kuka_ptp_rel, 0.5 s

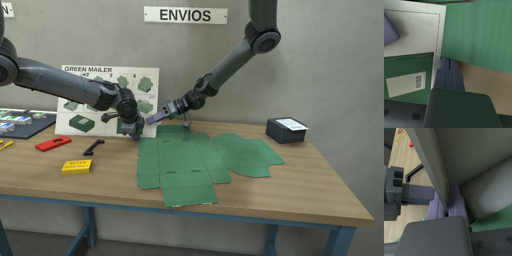R joints 35 37 -84 65 -13 34 64, 453 -102 66, 19 88 -43, 76 -41 -50, 8. L joints 26 16 -81 77 -5 -49 -28, 421 -35 16, 45 -22 -86, -77 38 -50, 0. Torso joints 689. Base. Camera -491 109 435, 85 -36 -38, -38 -92 3

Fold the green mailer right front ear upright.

R: PTP_REL {A1 -0.33, A2 1.02, A3 0.10, A4 0.52, A5 0.03, A6 0.49, A7 -0.27}
R: GRIP(0.3)
L: PTP_REL {A1 0.10, A2 0.56, A3 0.39, A4 0.20, A5 -0.47, A6 0.34, A7 0.04}
L: GRIP(5.0)
